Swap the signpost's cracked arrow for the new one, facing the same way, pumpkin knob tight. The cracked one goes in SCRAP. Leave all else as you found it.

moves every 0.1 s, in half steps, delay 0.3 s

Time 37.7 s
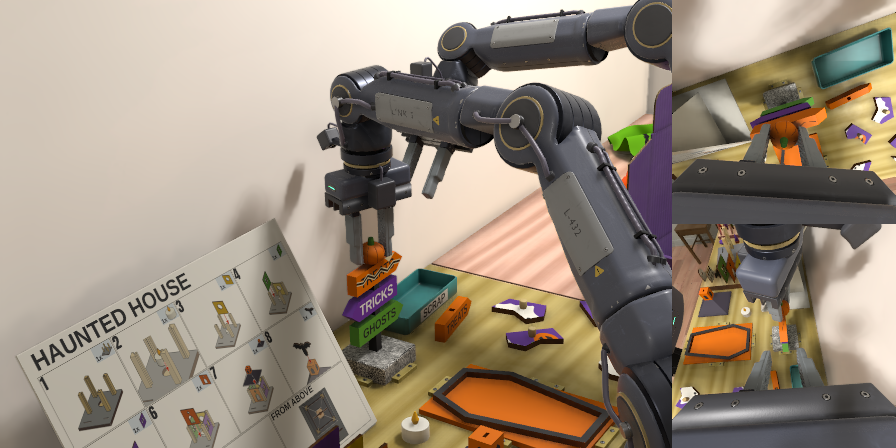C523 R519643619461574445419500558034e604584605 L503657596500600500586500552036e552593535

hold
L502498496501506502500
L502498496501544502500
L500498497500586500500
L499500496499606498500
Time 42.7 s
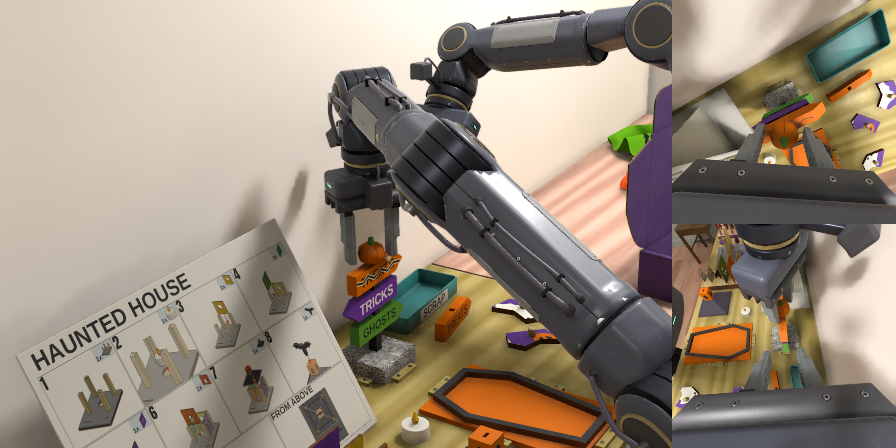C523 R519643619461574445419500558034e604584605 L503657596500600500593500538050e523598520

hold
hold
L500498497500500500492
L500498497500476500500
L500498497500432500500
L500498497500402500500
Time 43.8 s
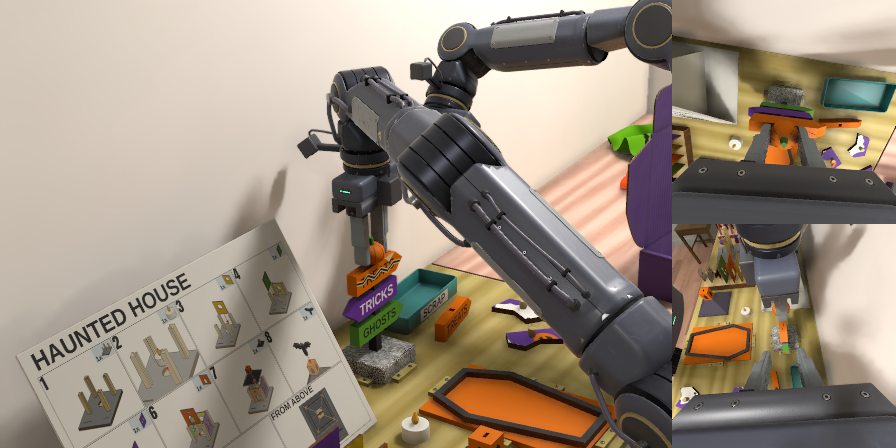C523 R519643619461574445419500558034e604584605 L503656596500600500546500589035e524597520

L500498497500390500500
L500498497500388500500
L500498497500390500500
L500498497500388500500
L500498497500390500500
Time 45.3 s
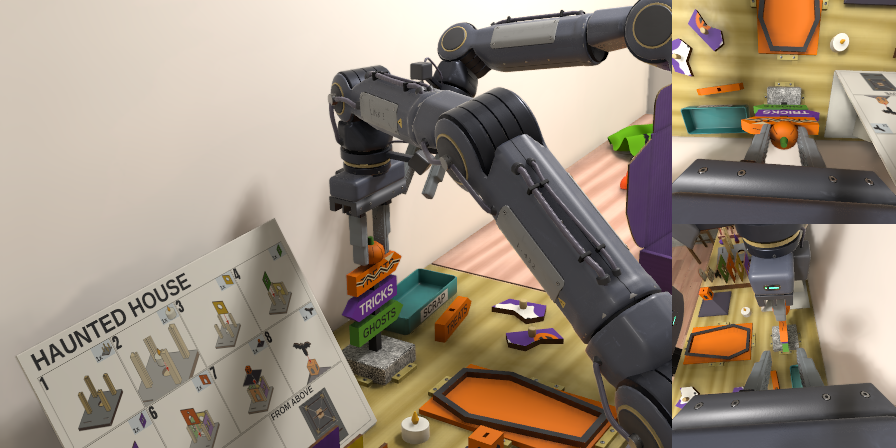C523 R519643619461574445419500558034e604584605 L503656596500600500444500417035e535592524

L500498497501390502500
L500498497500388500500
L500498497500390500500
L500498497500388500500
L500498497500390500500
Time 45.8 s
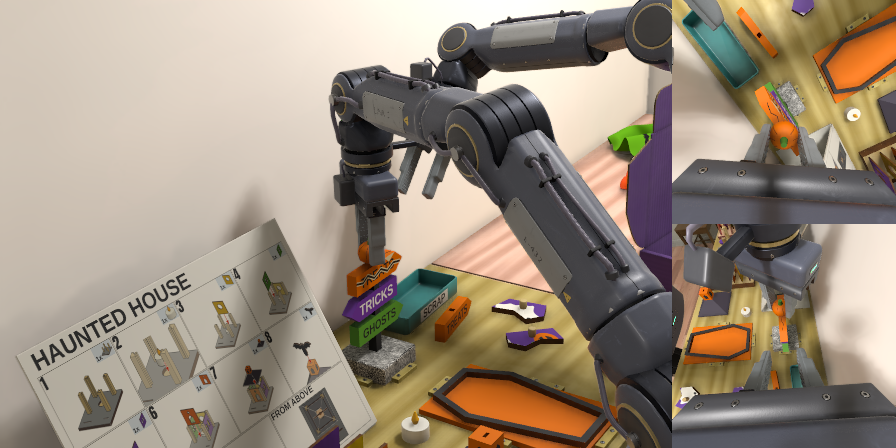C523 R519643619461574445419500558034e604584605 L503656596500600500540500408035e537591525

L500498497500390500500
L499498496500390500500
L500498497500408500500
L500498497500438500500
L500498497500460500500
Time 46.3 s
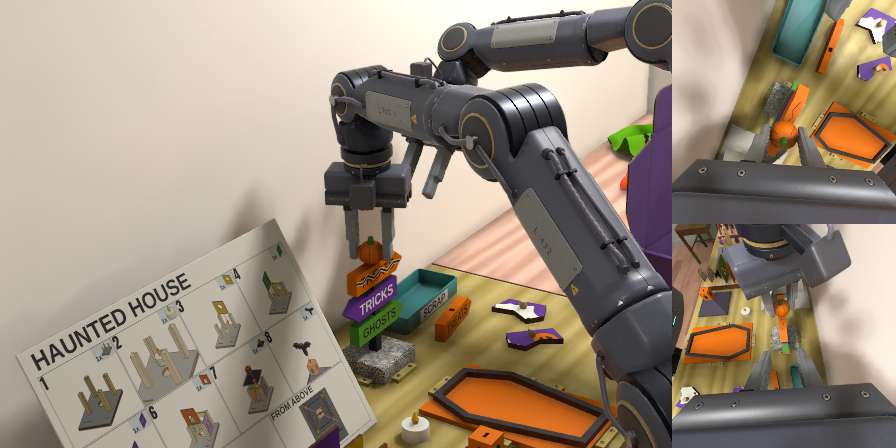C523 R519643619461574445419500558034e604584605 L503656596500600500599500486035e541591527

L502498496500468500500
L502498496500470500500
L502500496500470500500e522508518
L501502494500470500500e549518538
L500498497498476501500e547522536
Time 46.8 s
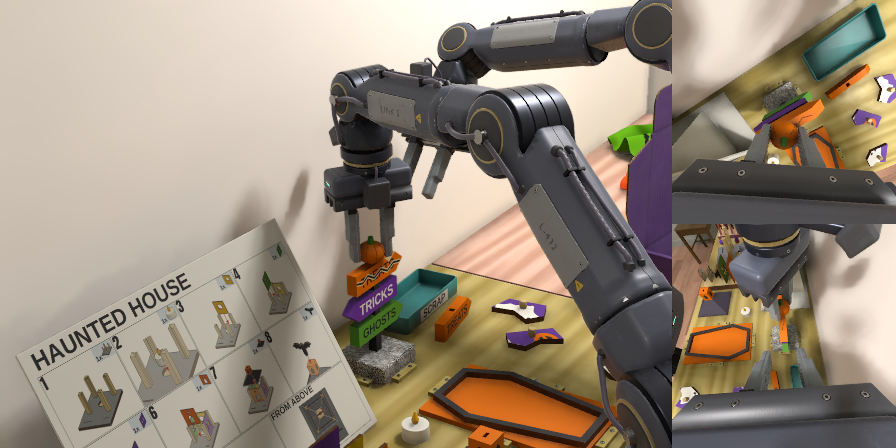C523 R519643619461574445419500558034e604584605 L503656596500600500594500535035e544591529

hold
L500498497
hold
hold
L500496497
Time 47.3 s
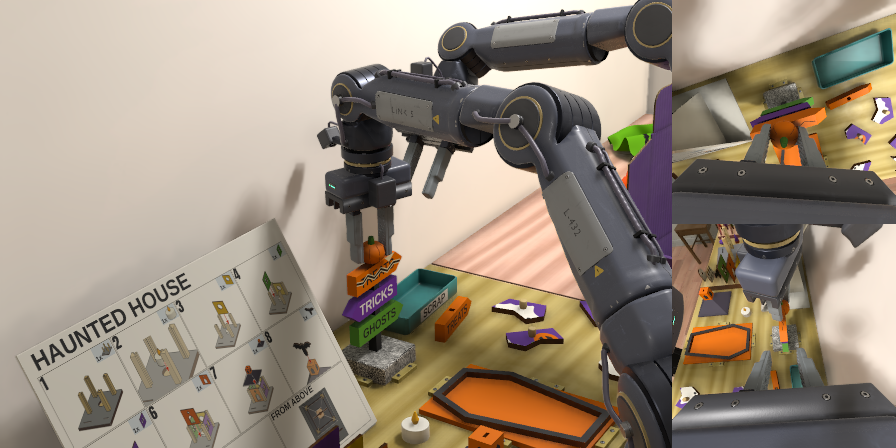C523 R519643620461574445419500558034e604584605 L503656596500600499585500552035e552593534

L500492497
L502490496
L502490496
L502492496
L500492497e503508503
L500492497
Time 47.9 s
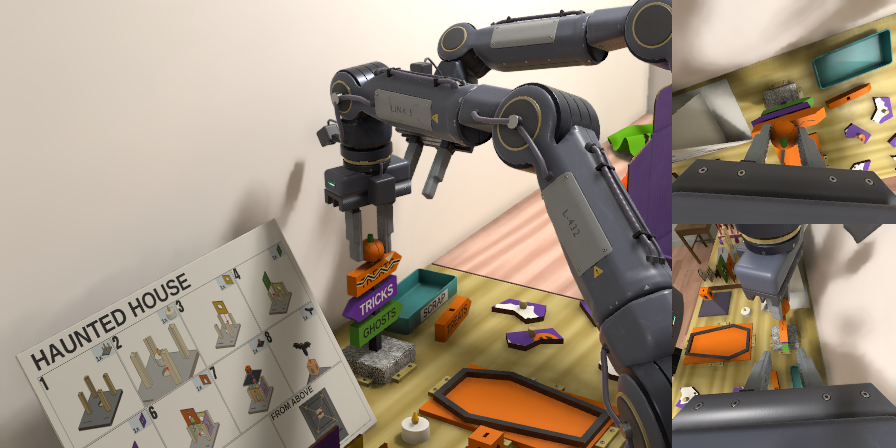C523 R519643619461574445419500558034e604584605 L503655596500600500586500552035e552593534

hold
hold
hold
hold
L500484497
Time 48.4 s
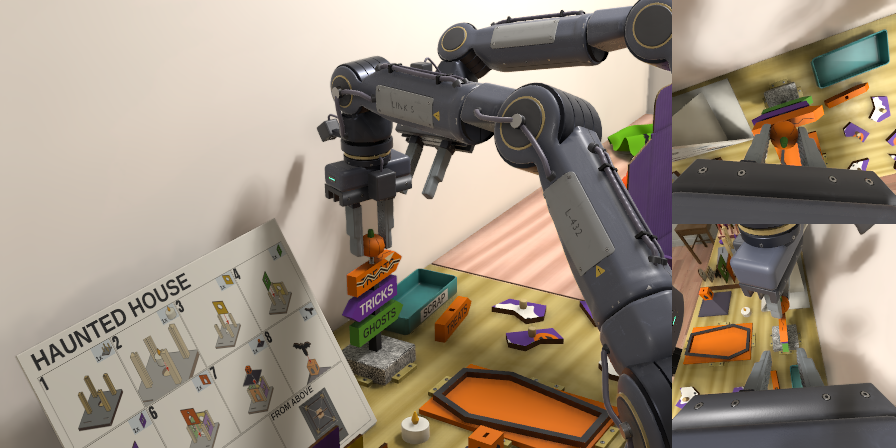C523 R519643620461574445419500558034e604584605 L503654596500600499586500552035e552593534

L501470494
L501466482
R499498496503500500500 L500474464e516474485
R496504488506500498500 L501486438
R491510479508500494500 L501494415
R481520467514500489500 L498498396
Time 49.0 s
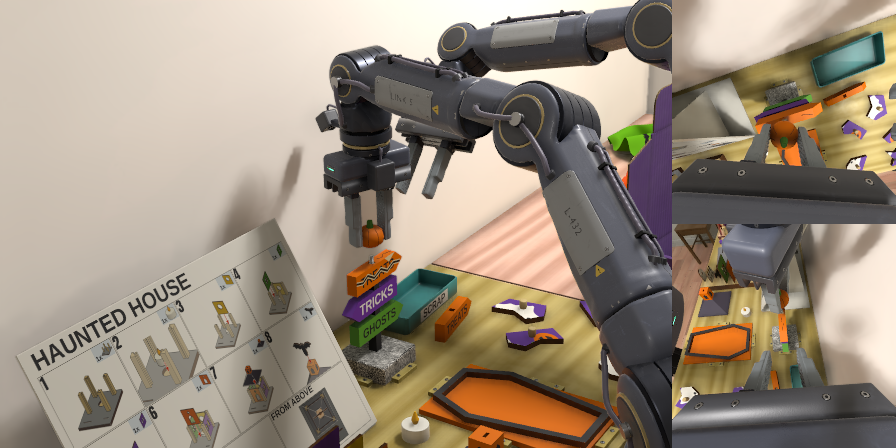C523 R519643620461574445419500558034e604584605 L503650595500600499586500552035e552592533

R473526460520500486500 L497500392
R469530453523498487500 L499500393
R471530454521498485500 L500500402
R475528459520500486500 L500500423
R480524469518500488500 L499500452
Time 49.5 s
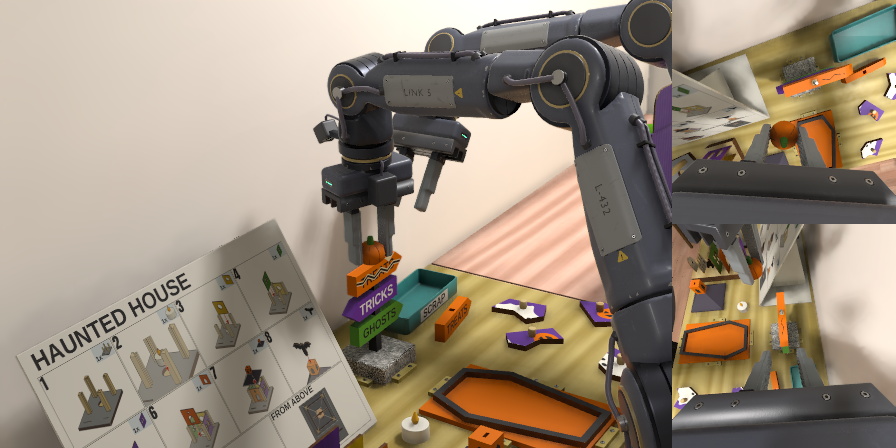C523 R515647614466582453419500558034e600582601 L502648573500600500586500552035e560577521

R486524476512500493500 L501498473
R489524480
R493526485
R493528485
R493526488
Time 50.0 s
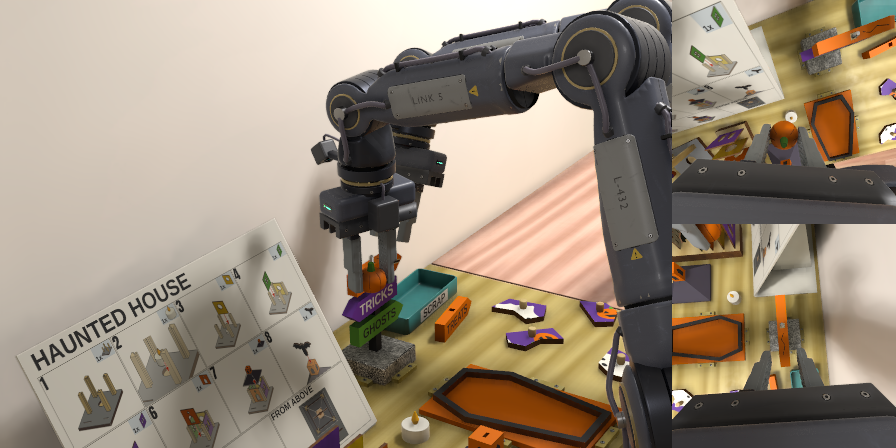C523 R509654605477591467418500558034e592581593 L502648556500600500586500552035e563569511

R495522491
R498514494
hold
hold
hold
